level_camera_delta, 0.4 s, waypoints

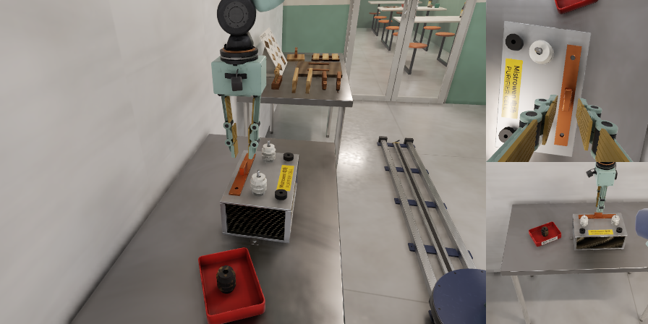R -13 405 768, 1 100 0, -97 1 22, 35. Camera 599, -2 51 86, 100 3 0

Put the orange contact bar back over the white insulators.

R500545499
